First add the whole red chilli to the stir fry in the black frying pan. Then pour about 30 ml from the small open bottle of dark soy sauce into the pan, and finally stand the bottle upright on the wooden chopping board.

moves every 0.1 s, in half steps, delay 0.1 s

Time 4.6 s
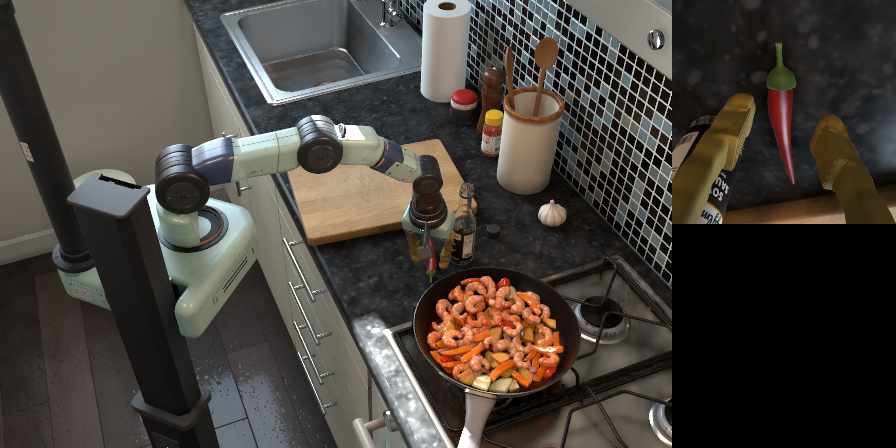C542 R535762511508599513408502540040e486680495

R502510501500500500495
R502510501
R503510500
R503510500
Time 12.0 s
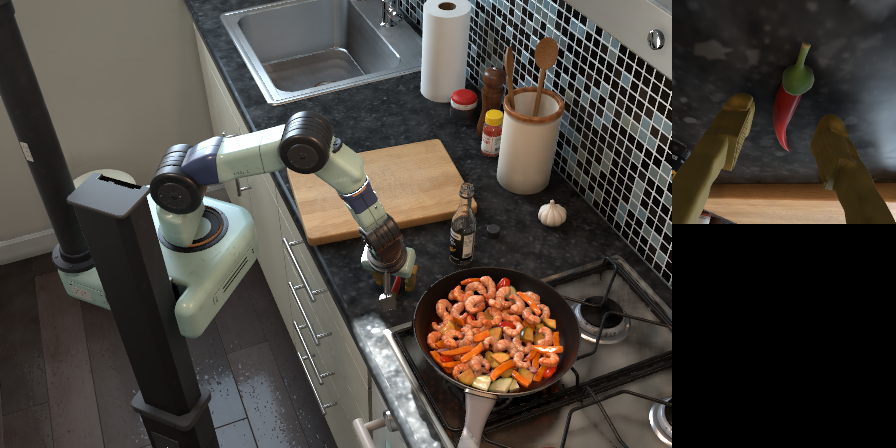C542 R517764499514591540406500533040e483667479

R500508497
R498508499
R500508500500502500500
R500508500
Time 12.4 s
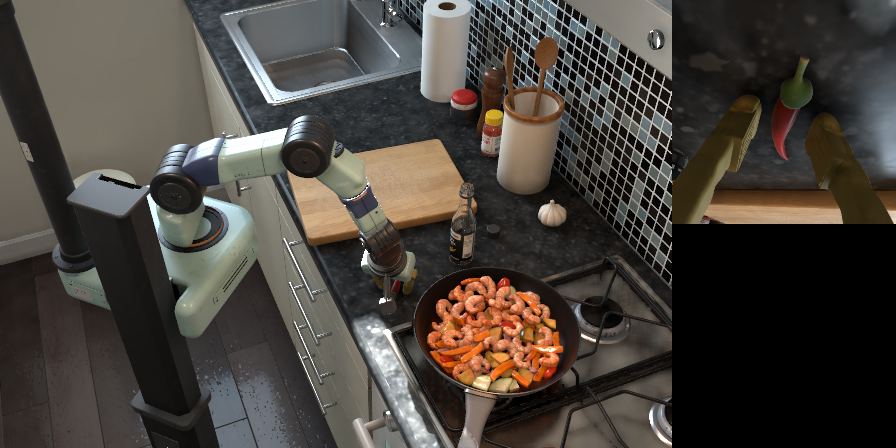C542 R517766499514591540406500533032e483668479

R500506500
R500500500
hold
hold
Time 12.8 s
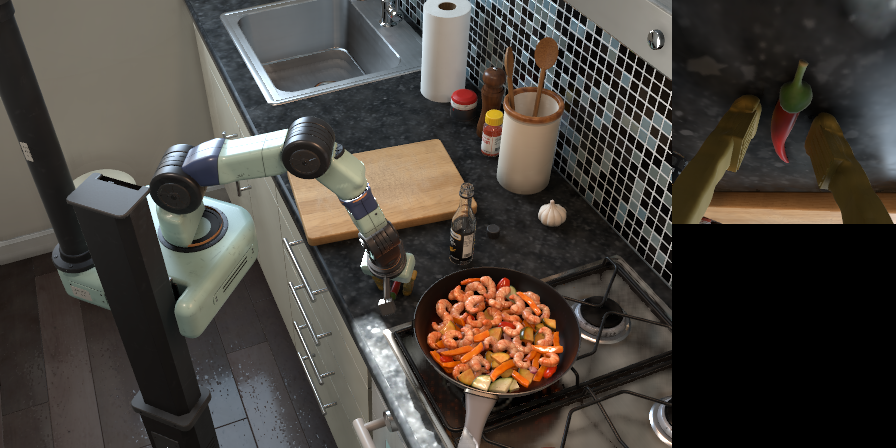C542 R517766499514591540406500534032e483669479

hold
hold
hold
R500502500500500500476
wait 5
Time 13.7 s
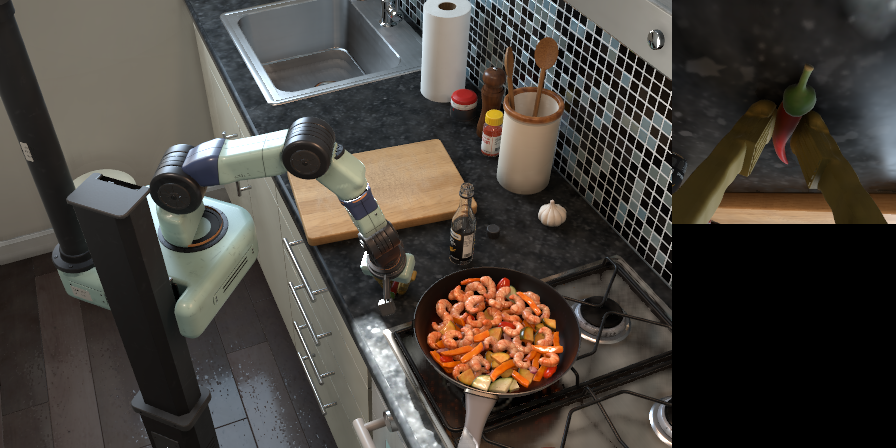C542 R517766499514591540406500534011e483669479

R500490500
R501474498
R503448497500502500500
R504426495
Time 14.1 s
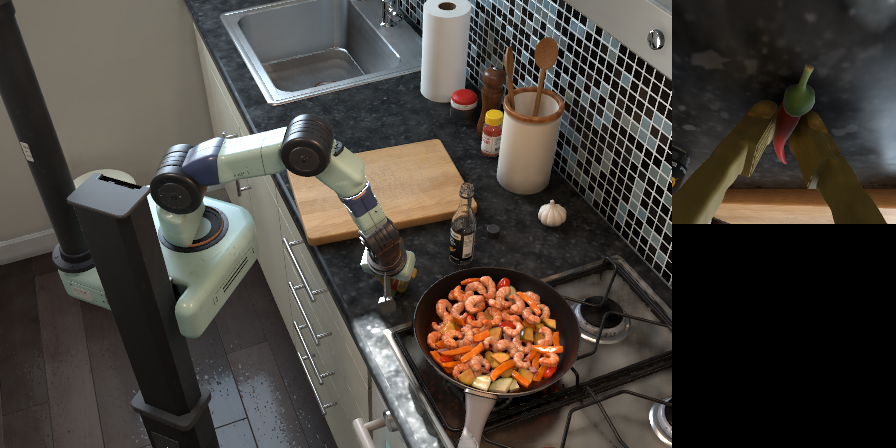C542 R517764499514591540406500534010e483667479

R505408494499504502500
R510398488497508500500
R526404470497516497500
R543422450497522495500
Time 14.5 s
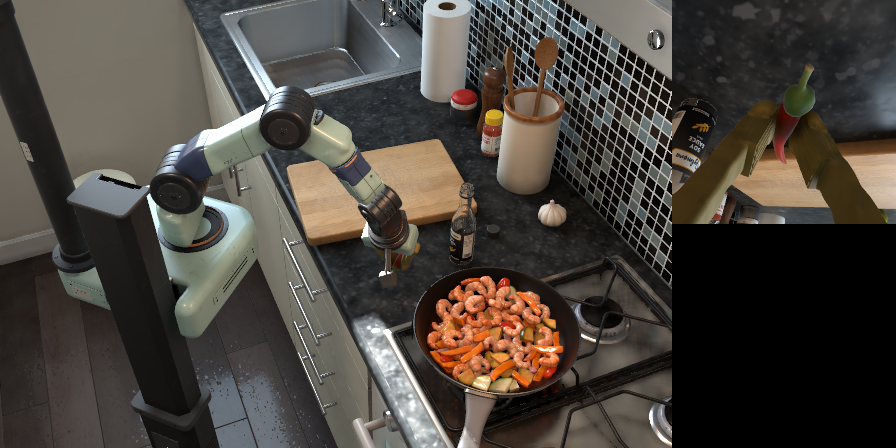C542 R519745497516591538407501537010e475654479

R560452430495528493500
R572478416495532490500
R575494412495534490500
R577498410493534489500
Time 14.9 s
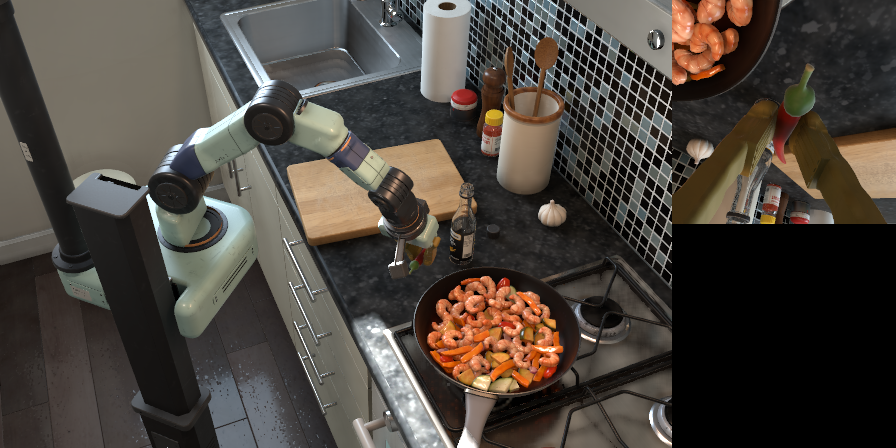C542 R530734484527591531416507554010e473652475

R577504410492532488500
R573510412492528488500
R562528424495524490500
R553548438495520493500
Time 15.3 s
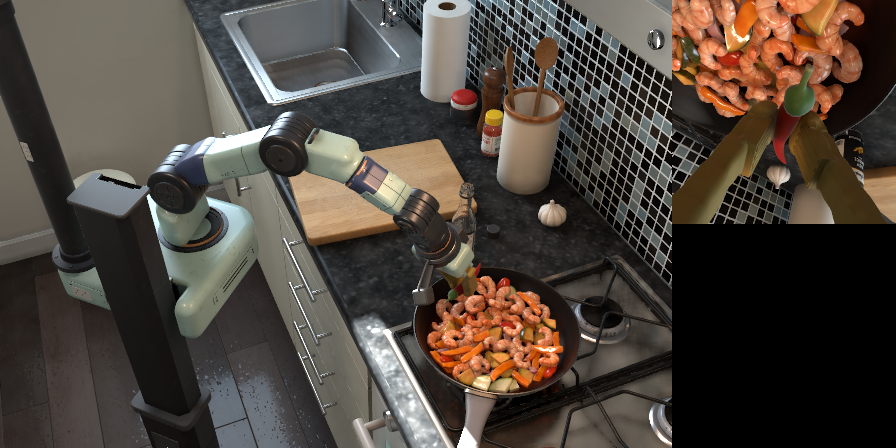C542 R545735465539590520430515570010e478662469

R536556457497514495500
R521552476498508496500
R510538488
R505526494498502499500
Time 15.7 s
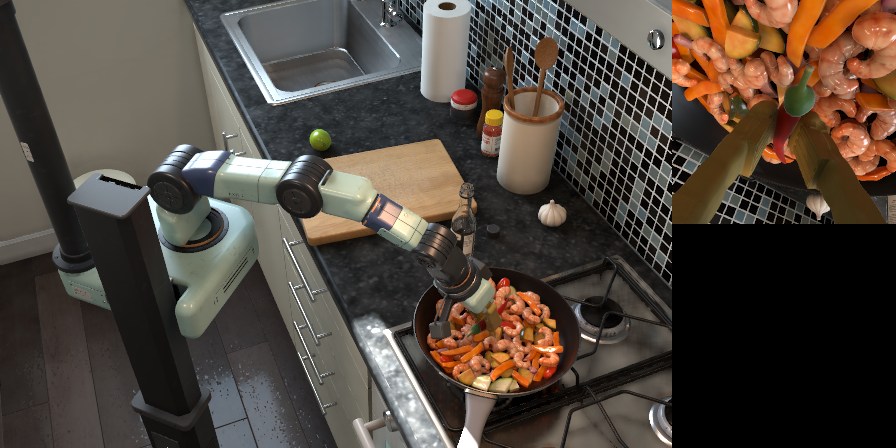C542 R553744456543589515438517576010e482678465

R503512497498502499500
hold
hold
R503500500500500500517
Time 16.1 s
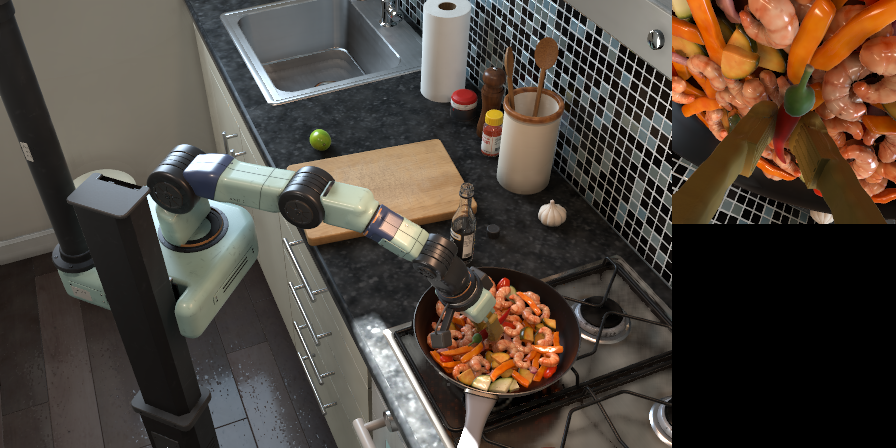C542 R554748455544589514439518577010e483681465

hold
hold
hold
hold
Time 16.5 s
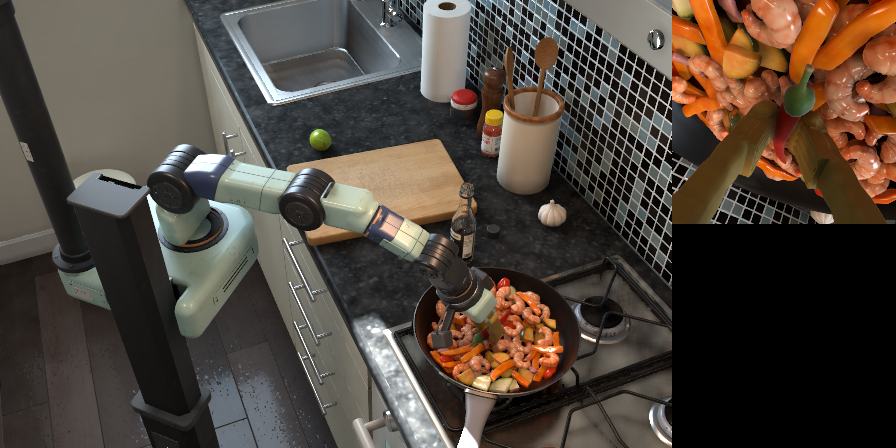C542 R554748455544589514439518577012e483682465

hold
hold
hold
R498488499497504497500
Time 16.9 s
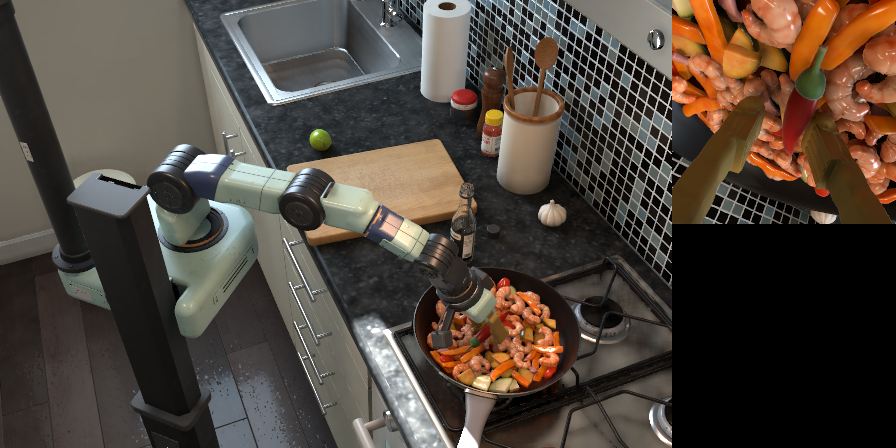C542 R554748455544589514439518577027e483682465

R494472498494510498508
R490446497491520495500
R489428501489528491516
R483426517490530487500
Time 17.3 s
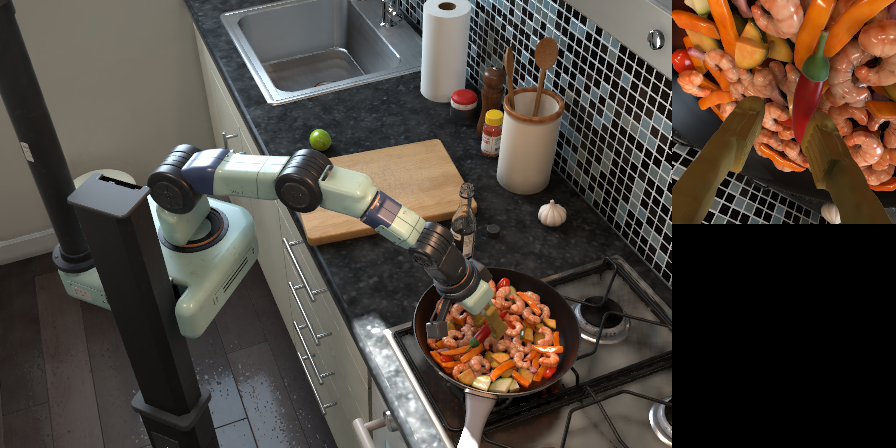C542 R553742454547588507446522581027e481672467

R479438534492530482524
R482462545497522482500
R485486551503512484500
R488498548505508488500
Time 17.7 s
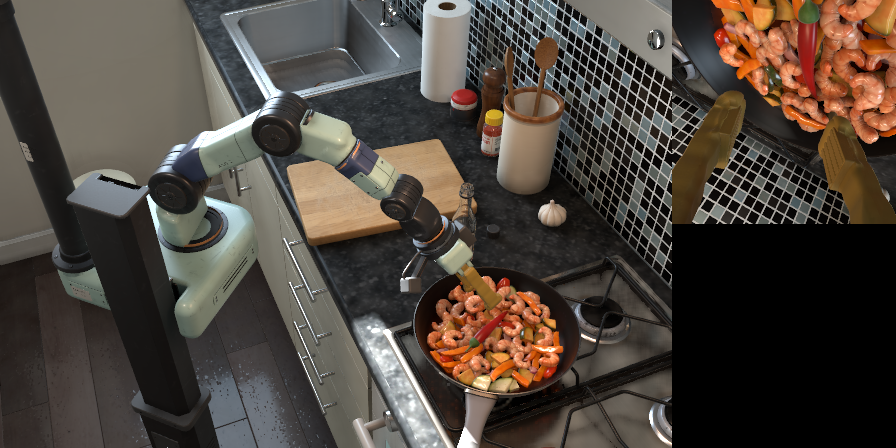C542 R549730460557582492466532588051e474654475

R488500545505508488508
R487502555507504485500
R485504569511500484500
R483504578518498482508
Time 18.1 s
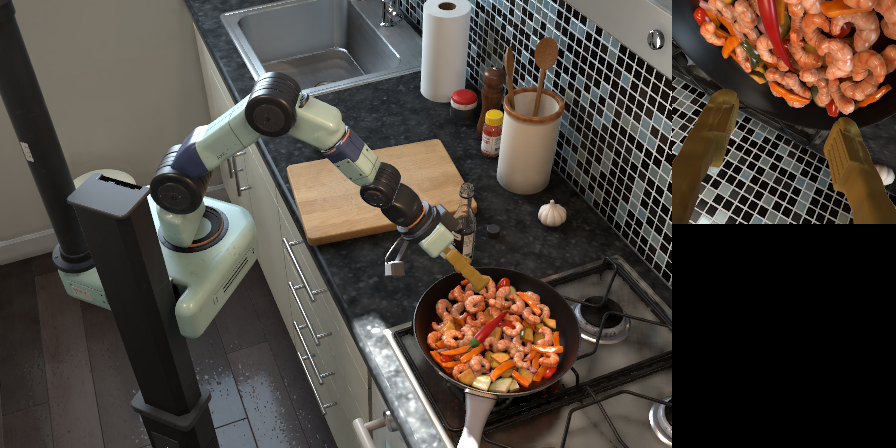C542 R546730470565576491475533591059e472650480

R480506588523496480500
R477508601525496477507
R474508610528494477500
R474510610532492478506
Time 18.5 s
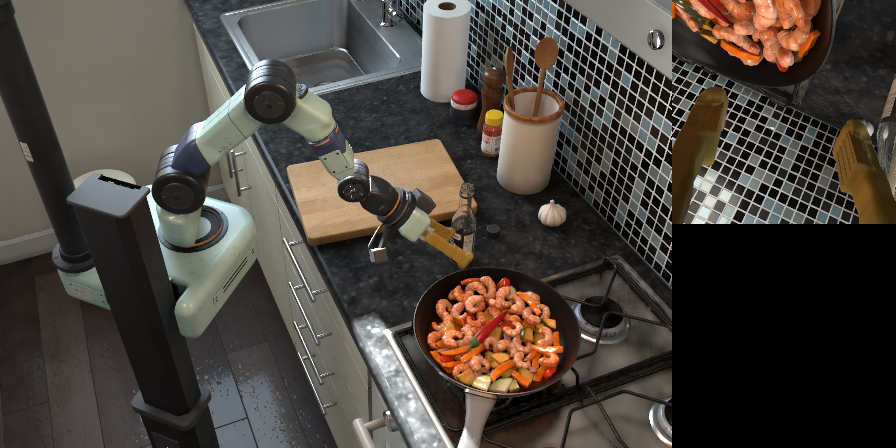C542 R542731488575566502478523595074e471649487

R482520603534490479500
R495534595531490479500
R510544572523492483500
R522550545516494487500
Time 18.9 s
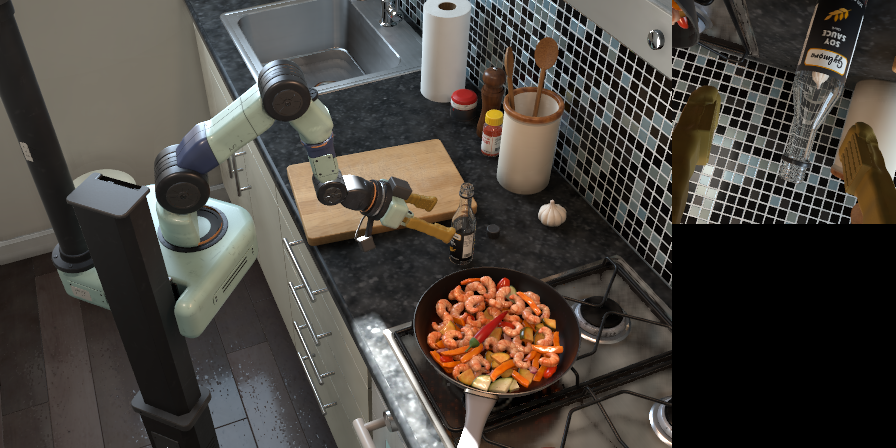C542 R538735510584550519476505597080e476656496

R525544524509496492500
R518530510504498495500
R509516502
hold
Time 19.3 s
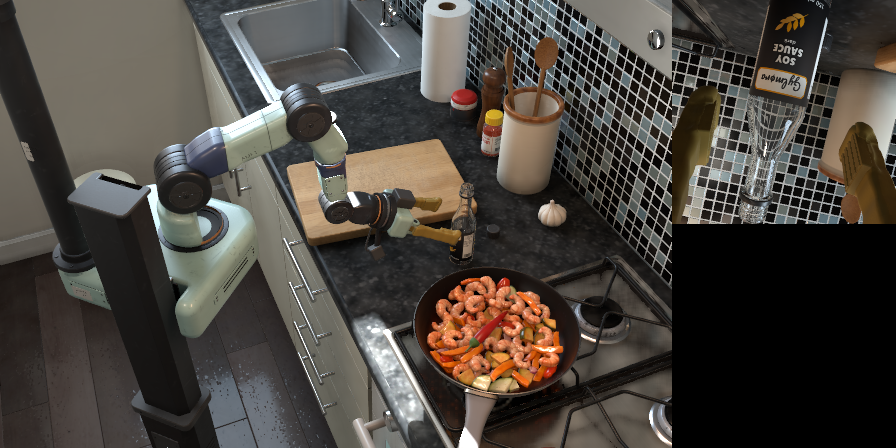C542 R543743517587543524473500596080e482668500

hold
R508502499
R516506503500500500496
R527512505
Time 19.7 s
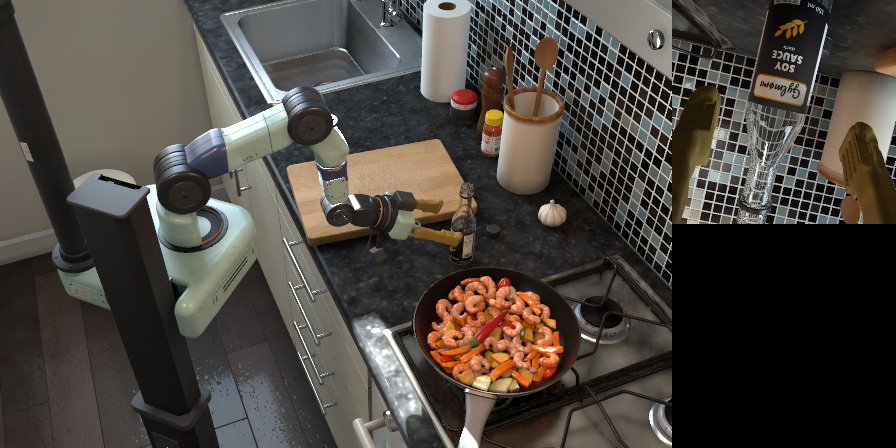C542 R544744517587542524473500596080e482669499

R533516507500500500492
R536516507
R533516507
R523512504
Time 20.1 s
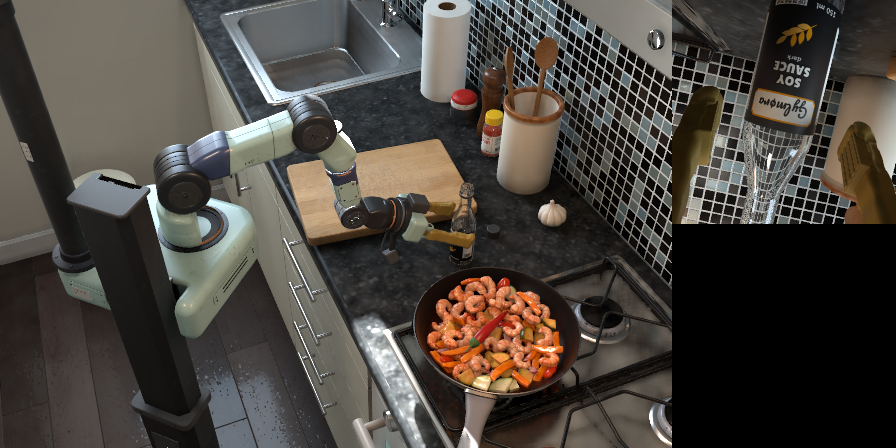C542 R550747518587542524473500596072e483674499

R513506503
R506502502
hold
hold
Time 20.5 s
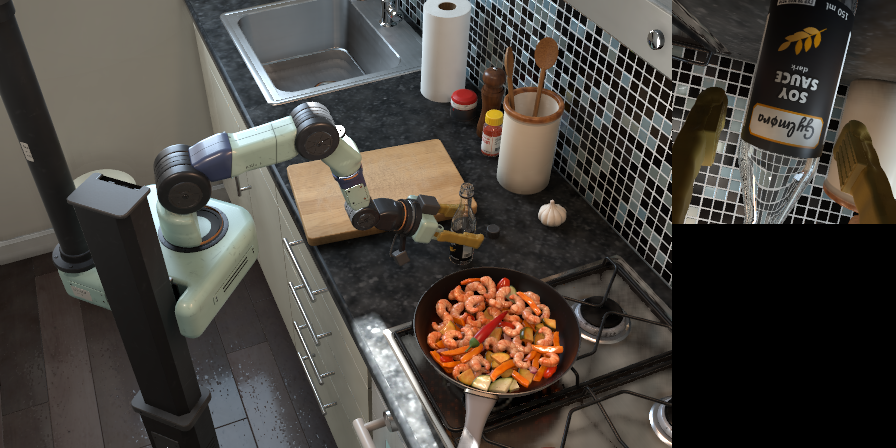C542 R554748519587542524473500596072e484676500

R500500500500500500460
R500500500500500500460
R500500500500500500460
R500500500500500500460
hold
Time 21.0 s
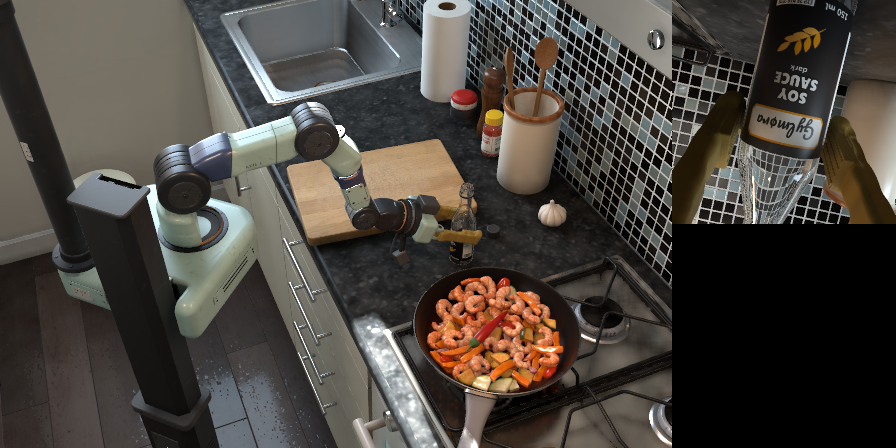C542 R554749519587542524473500596041e484676500

hold
hold
hold
hold
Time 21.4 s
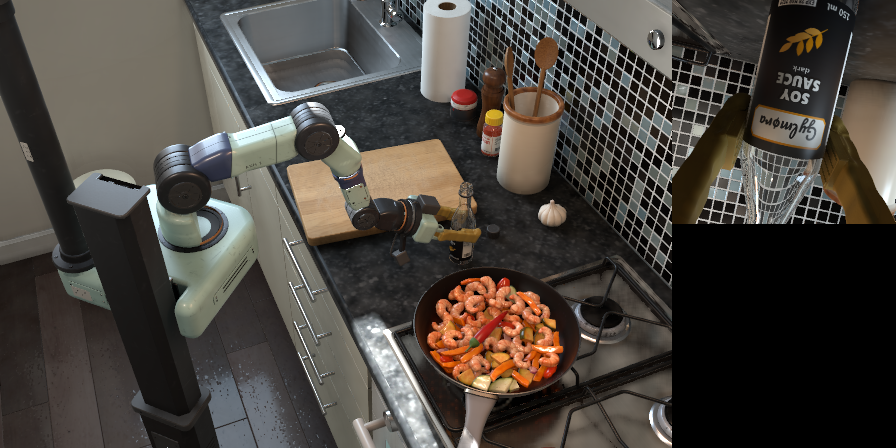C542 R554749519587542524473499596041e484676500

hold
R500486497500502500500
R501466496503504500500
R505436491510508501500
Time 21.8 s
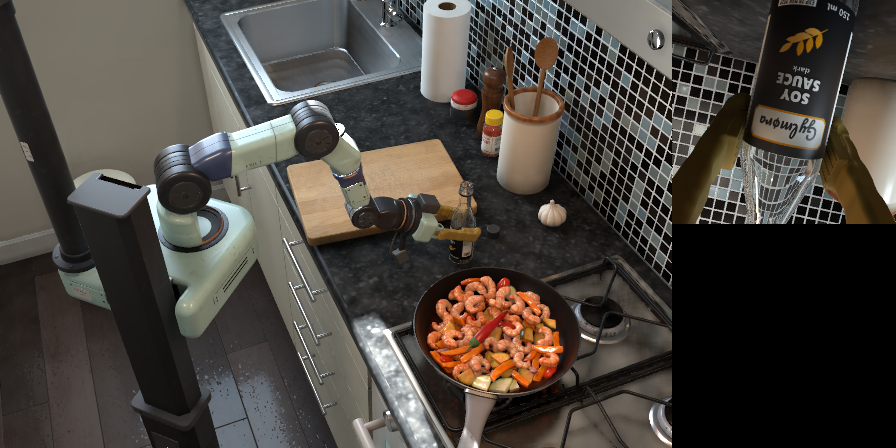C542 R554747519587543524474499597041e484675499

R507418485517512502500
R513424479524516502500
R516444475529518503500
R518470473531520503500
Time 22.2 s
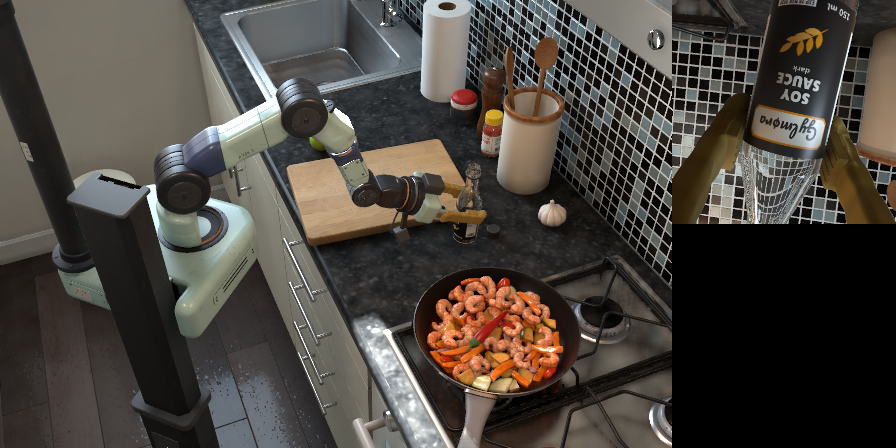C542 R556732515588541521483485597041e480664497

R515488473531520503500
R515498473530520502500
R514498475530520502500
R514498475531520503500
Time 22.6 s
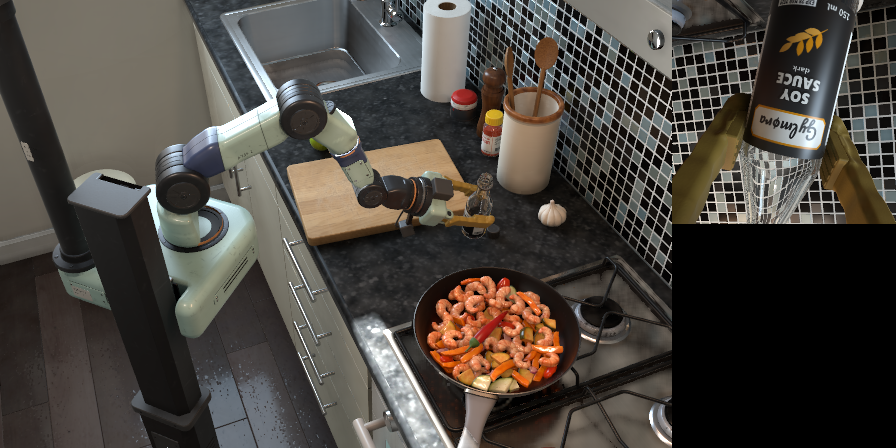C542 R559730510590539518498463593041e480663495

R513498472531520503500
R513500472530520502500
R515498473531520500500
R515498473533518502500
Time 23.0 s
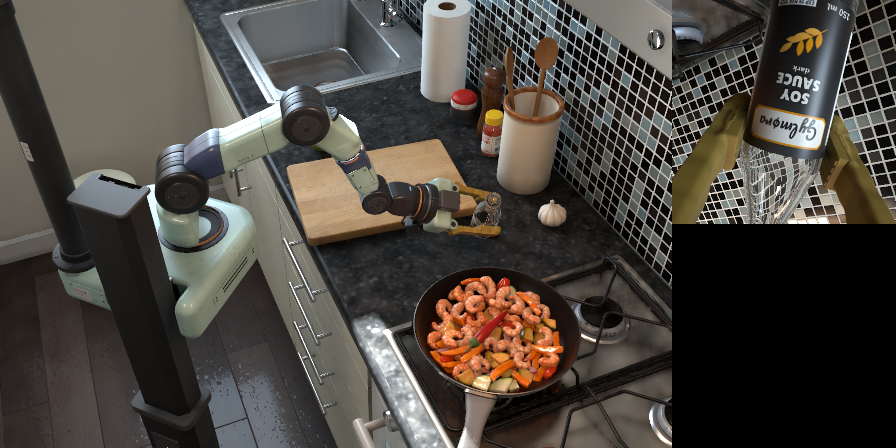C542 R562730504592537513511443581041e481664493

R512498474533518502500
R512498474531518500500
R515498473531518500500
R515498473531518500500
